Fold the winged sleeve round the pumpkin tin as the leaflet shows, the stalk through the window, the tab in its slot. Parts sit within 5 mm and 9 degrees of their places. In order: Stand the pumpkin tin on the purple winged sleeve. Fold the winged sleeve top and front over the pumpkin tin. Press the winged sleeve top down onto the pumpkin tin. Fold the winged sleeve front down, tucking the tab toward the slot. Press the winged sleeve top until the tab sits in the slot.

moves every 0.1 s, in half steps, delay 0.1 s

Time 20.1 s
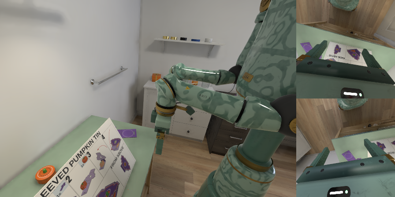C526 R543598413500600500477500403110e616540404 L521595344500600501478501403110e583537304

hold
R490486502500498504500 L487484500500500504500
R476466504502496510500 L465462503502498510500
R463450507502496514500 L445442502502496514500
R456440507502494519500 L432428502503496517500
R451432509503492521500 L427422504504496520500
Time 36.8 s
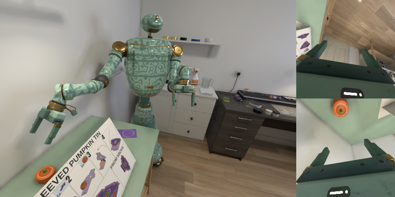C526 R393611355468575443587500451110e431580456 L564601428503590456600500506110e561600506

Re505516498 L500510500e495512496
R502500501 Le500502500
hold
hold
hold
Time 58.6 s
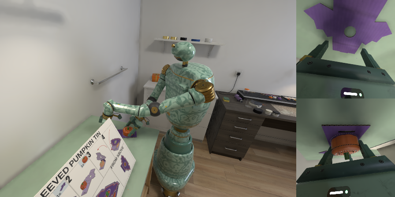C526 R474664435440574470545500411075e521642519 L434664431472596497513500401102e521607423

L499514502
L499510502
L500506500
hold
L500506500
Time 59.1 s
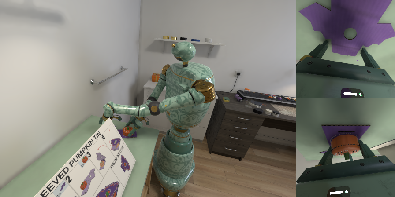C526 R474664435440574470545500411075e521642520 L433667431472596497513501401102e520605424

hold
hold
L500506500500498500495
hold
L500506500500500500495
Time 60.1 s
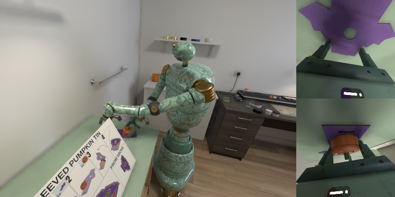C526 R474664435440574470545500411075e521642520 L433667431471596497513501401090e520606424

L500506500500500500495
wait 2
L500502500
L501496498501500498500
L501490498
L503482499499500497500
L504474500500500496500
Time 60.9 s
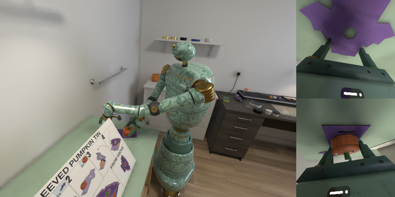C526 R474664435440574470545500411075e521642520 L433666431472596497513501401089e520606424

L506466501500500496500
L514452503500500496500
L522442504501500494500
L534436503502500487495
L532450502502500487500
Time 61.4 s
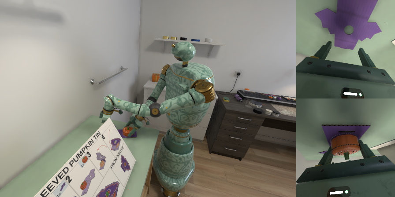C526 R474664435440574470545500411075e521642520 L436655431476597497513501401084e521608422

L517478502
L504496500499500497495
L500500500
R500500500500500500500 L500500500500500500500
hold
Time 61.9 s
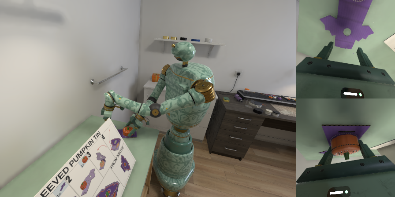C526 R474664435440574470545500411075e521642520 L441648432481598498513500401074e522608423

hold
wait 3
R502500496 L502500496 B500500499
R504500491500498500500 L505500489500498500500 B500500496
R506500483500496500500 L507500481500496500500 B499499492
R509500478500494500500 L509500473500496500500 B499498489
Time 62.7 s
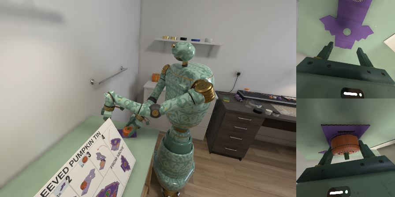C526 R474664434440574470545500411075e521642519 L441648431481598498513500401074e522609423

R511500474500494500500 L511498468500494500500 B499498487
R512500470500494500500 L512500461500492500500 B498498484
R515500465500492500500 L516500454500492500500 B498498481
R516500463500492500500 L517498452500492500500 B498498480
R515500461500492500500 L516500450500492500500 B498498479
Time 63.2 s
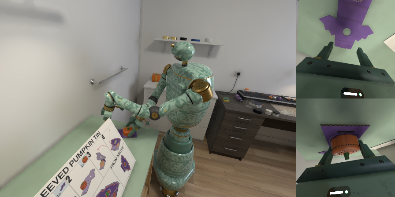C526 R475664434440574470545500411075e523640519 L441648431481598498513501401074e521613423

R516500459500490500500e492486476 L517500448498492499500 B498498478
R516500459500490500500e492486476 L518500449498490499500 B498497478
R517498461500492500500e497486474 L518500451500490500500 B497497479
R515498465500492500500 L517500452500492500500 B498498480
R515498465500492500500 L515498456500494500500 B498498482
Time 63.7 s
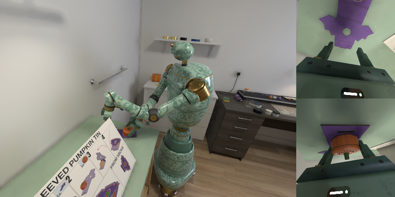C526 R474664434440574470545500411075e525636520 L441648431481598498514501401074e520618424

R511500470500494500500 L512500461500494500500 B498498484
R510498476500494500500 L512500470498494499500 B499498486
R509498482 L510498476 B499499489
R507500486500496500500 L504500482501498498500 B499499493
R504498491 L503500490 B500499496
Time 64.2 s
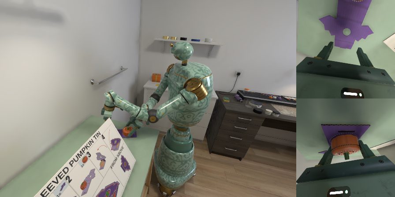C526 R475664434440574470545500411075e528634519 L441648431481598498513500401074e519621426

L502498496500498500500
hold
L502500501
hold
hold
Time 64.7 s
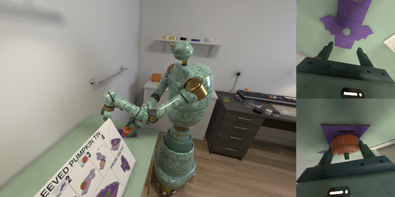C526 R474664434440574470545500411075e528634520 L441648431481598498513501401074e518621426

hold
Le501498489
L500498500e498494468
Le497488452
Le497482447
Le497478447
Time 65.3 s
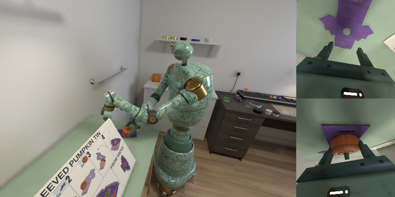C526 R474664434440574470545500411075e528634519 L441648431481598498513500401074e518620420

L502498501e497472447
Le495468451
Le497472461
hold
hold
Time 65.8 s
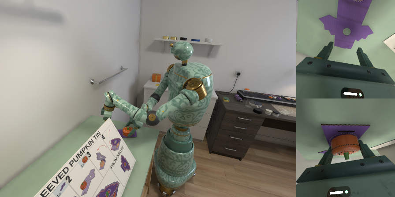C526 R474664434440574470545500411075e528634519 L441648431481598497514500401074e517613407

hold
R502496501 L494514499502500496528
R502494501 L487532500502500492500
R504496502 L479542501503502490500
R505498504 L478546500503502488500
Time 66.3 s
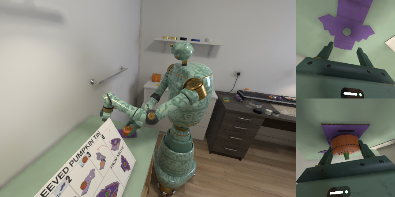C526 R475664435440574470545500411075e528634519 L439652431484599499514501401074e516611409

L478546500503500490500
R502500501 L479546501502500492500
R503502499 L487538500500502496500
R502504501 L494530499499502497500
R502506501 L497520501
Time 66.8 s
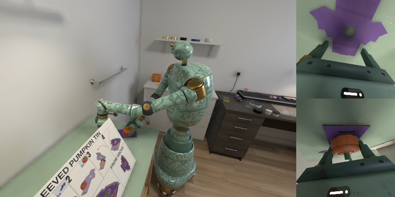C526 R475664435440574470545500411075e528634520 L434664431494600501513502401102e509603421

R500508500 L497512501
L500510500
L498508499
hold
hold
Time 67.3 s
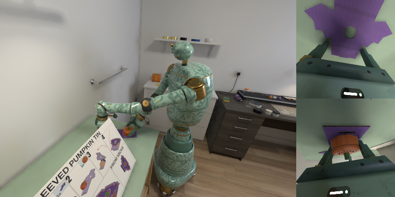C526 R475664435440574470545500411075e528634520 L433667431494600500512501401102e507601425

hold
L500506500502500501494
hold
hold
L500506500502500501494
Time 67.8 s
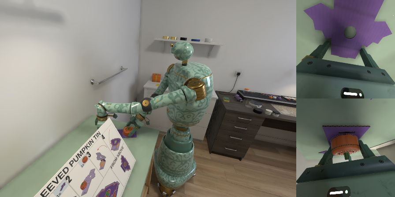C526 R475664435440574470545500411075e528634520 L433667431494600500513501401097e507601425

hold
L500506500502500501494
hold
L499506502502500501494
hold
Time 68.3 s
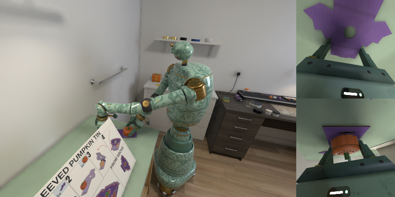C526 R475664435440574470545500411075e528634520 L433667431494600500512501401089e508601424

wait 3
L500500500
L502490501
L504472502
L507454504501500498500
L518438504502500496500
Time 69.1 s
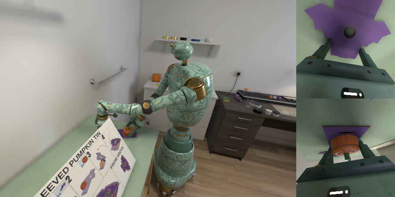C526 R475664435440574470545500411075e528634520 L433665431494600500513501401089e509603422

L529430505
L539430506e518518458
L548434506e518514458
L558442509502500496500e520516459
L566450510e519504447
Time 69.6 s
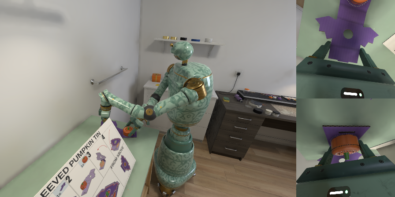C526 R475664435440574470545500411075e528634520 L442646432494600500513501401090e513608411

L573460511e519484429
L579472512501500494500e522472424
L581484513e524476434
L577496511e526486448
L566504510e522496464
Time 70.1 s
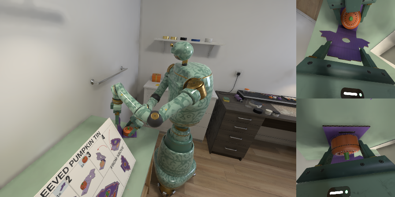C526 R475664435440574470545500411075e528634520 L462636435495600500513501401090e520605393

L547510508
L516518503
L491524500
L487522500
L495514502501500498500
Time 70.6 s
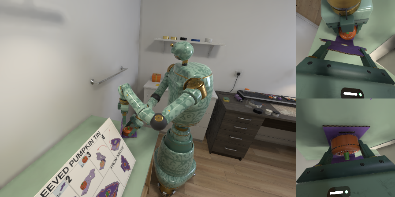C526 R475664435440574470545500411075e528634520 L471638436497600500513501401090e523605388

hold
hold
L499502502
R500500500500500500500
hold
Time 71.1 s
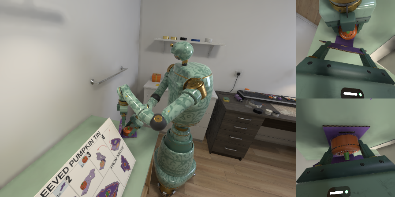C526 R475664435440574470545500411075e528634520 L470639436497600500513501401089e523606389

hold
hold
R500498500
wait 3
R502500501500500500516
hold
hold
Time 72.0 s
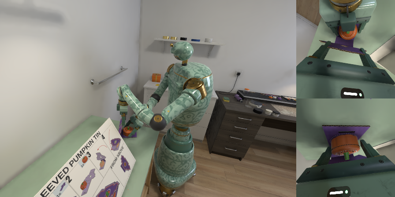C526 R475664435440574470545500411091e528634520 L470639436497600500513501401089e523606389

hold
R504496502
R516482508
R528464516
R534450526499498497500
R532446540496496494500
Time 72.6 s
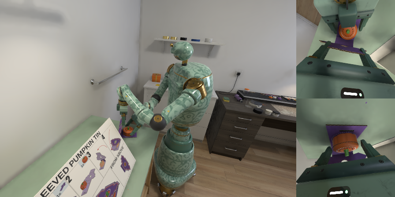C526 R478660437440574469545500411091e530636521 L470639436497600500513501401089e523606389

R511454559495490487500e504520542
R491466573492486480500e490516557
R476474580489482477500e483510563
R469478581490480475500e479504561
R467480582490480475500e475498559
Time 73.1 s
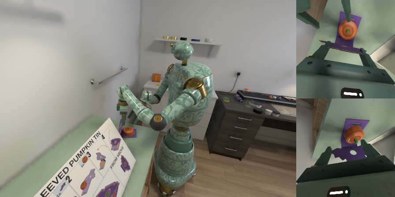C526 R480649453455579458554487417091e531641533 L470639436498600500513501401089e523606389

R469480581490482475500e472494557
R473480574491484478500
R477484560494486481500
R486490533496492489500
hold
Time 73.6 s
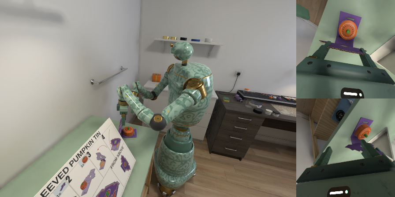C526 R473644473479581445563468429091e524639548 L470639436498600500513501401089e523606389

hold
R497500501498500499460 L502502501
R478500500496496494460 L510502503499500502500
R458500495495490488460 L519504503498500504500
R448500479493486483460 L523508503499500506500
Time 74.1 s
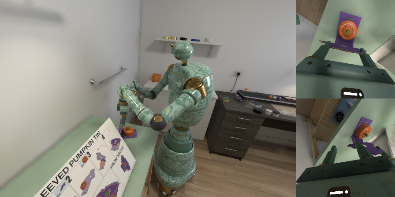C526 R471644474482581444563466430059e522638549 L470639436497600500513501401089e523606389

R450500462490484479460 L525512503500502509500
R465502436488482479484 L527516504499502511500
R479506416490482479500 L527516504498500513500
R498510405491484482500 L527518504497500514500
R513512406490486484500 L526520502497500514500e532534494
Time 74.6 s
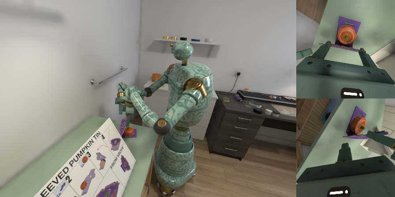C526 R459645461509576436565447445000e510625536 L477642437487599499512501401089e529611385

R525518417492490485500 L525522503497502514500
R531522428495492488500 L523522503497502516500
R528522447496494494500 L523522503498500517500
R525522463497496496500e503488479 L521524502498500517500
R518524482 L519526503497502514500
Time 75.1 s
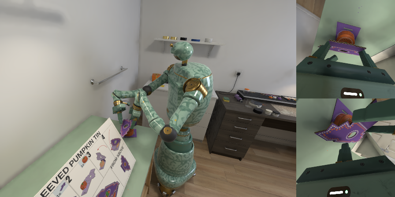C526 R464649441525570433562435456000e509615520 L483647437473596497512501401089e539619383

R510524494 L517526502498502508500
R506520501 L514526503499500506500
R505516503 L510524503497500505500
R504518502 L508524502498500504500
R502520501 L506520501498500504500
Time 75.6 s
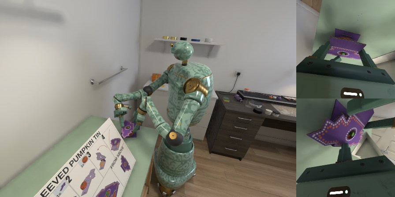C526 R467654437526568432562434457000e510616519 L487654438463593496511501401090e547625382

R502518501 L504512500
R502516501502500501500
hold
hold
L498500499
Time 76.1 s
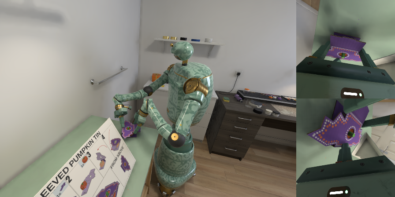C526 R468655437527568431562433458000e510617519 L489658438461592496512500401089e549627382

hold
L498500499500500500510
hold
hold
hold
R499518502 L508504502500500496500
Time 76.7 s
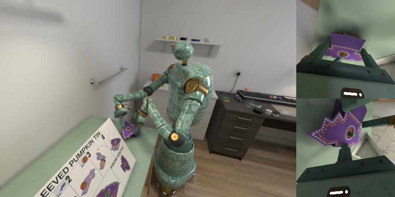C526 R468655437526568431562433458000e510617519 L488658438461592496512501401099e549627382

R499522502 L525508503501500489500
R501524503 L536510504501500485500
R501524503 L538512503502500483500
R499524502 L528510502502500487500
L513504502501500494500
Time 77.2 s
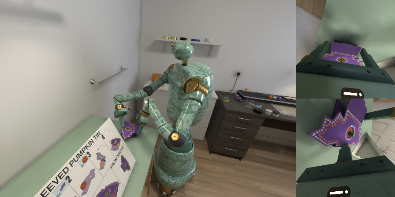C526 R467655437526567431562433459000e510616519 L496660439470595497511500401099e550626382

hold
hold
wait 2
L497502496
L495502496
L495502497
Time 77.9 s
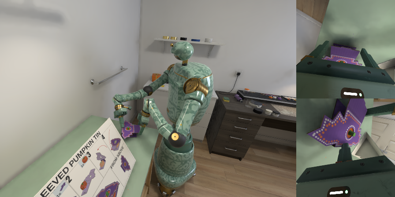C526 R467655437526567431562433459000e510616518 L497660439472596497511500401099e550626381

hold
hold
hold
L498500499501500498495
hold
L498502499500500500495
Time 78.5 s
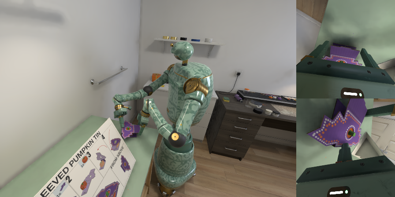C526 R467655437526567431562433459000e510616518 L497660439473596497511500401095e550626381

hold
L498500499500500500495
hold
L498500499500500500495
hold
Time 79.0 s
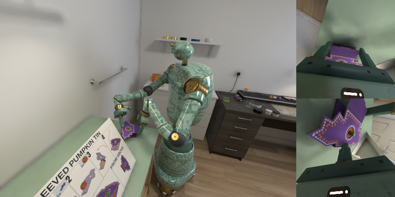C526 R467655437526567431562433459000e510616518 L497660439473596497511500401087e550626381

L498504499500500500495
L496510498
R503526504 L495516497500500500504
R503530504 L492520498
R503532504 L488520497e505512509
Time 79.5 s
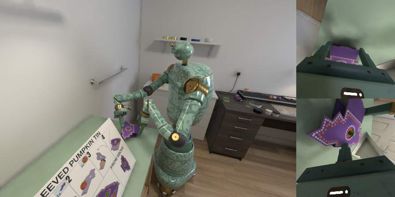C526 R467655437526567431562433459000e510616518 L497661439472596497511500401086e550627382

L486518497e504512511
L486512497
R505532503 L486502497
R507532504 L486496497
R510532503 L484492497500500500500
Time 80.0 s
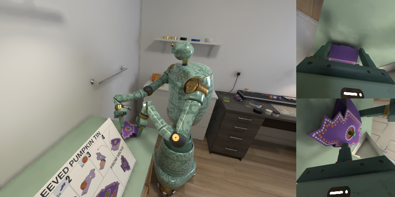C526 R467655437526567430562433459000e510616519 L495665439473596497511500401086e551628383

R512532503 L481490497
R511532505 L481494497
R511530505 L484498497
L484502497
L484502497
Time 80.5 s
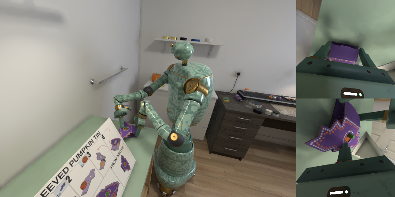C526 R467656437525567430562433459000e511617519 L492664438474597497511500401086e549628384

L488504497
L490506497
L492510498
L495510497
L498508499
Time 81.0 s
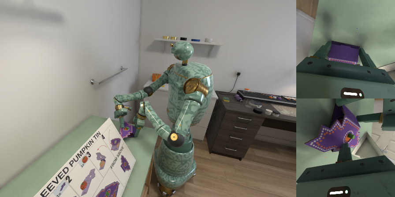C526 R467656437525567430562434459000e511618519 L490665438473596497511500401086e549628384

hold
hold
L500502500
R511526505 L501496498
L501490498
R511524505 L500488500
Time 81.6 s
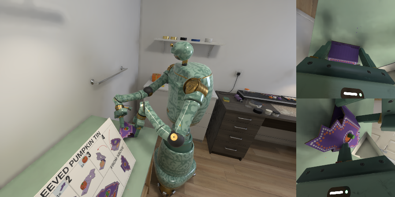C526 R467656437525567430562434459000e511618519 L490665438473596497511500401086e549628384

hold
L496492498
hold
hold
L498494499
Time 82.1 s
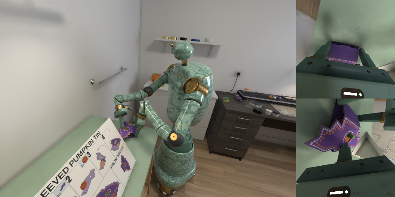C526 R467656437525567430562434459000e511618519 L491664438474597497511500401086e549628384

L503492499
R511522505 L504492500
L509494500
R513520506 L509496500
R513518506 L509500500
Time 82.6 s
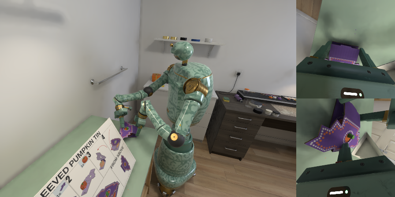C526 R468656437525567430562434459000e511618519 L492664438473596497511500401086e549628383

R510518507 L507500499
R508518506 L506500501
hold
hold
hold
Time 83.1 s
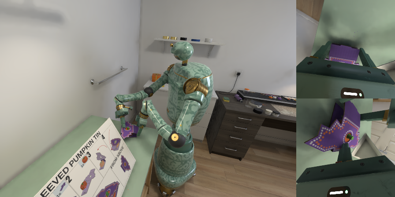C526 R469655437526567431562433459000e512619520 L494663439473596497511500401086e550628383

hold
hold
hold
L502500501
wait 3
R502512505
R502504505
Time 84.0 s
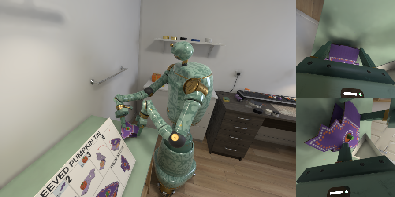C526 R470655437526567431562433459000e512619520 L495663439473596497511500401086e550628383

R500498504
R496494505
R488494501
R482498500
R484506501
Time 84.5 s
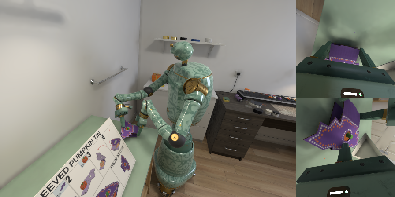C526 R469654437527568432562434458000e511618519 L494663439473596497511500401086e550628383

R493512501
R497520501
R497526501
R497526501
hold
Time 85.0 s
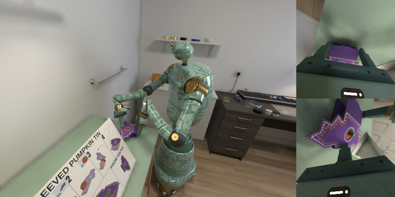C526 R467655437527567431562433459000e510615518 L494663439472596497511500401086e550627383

hold
L498500499500500500500
hold
hold
hold
hold
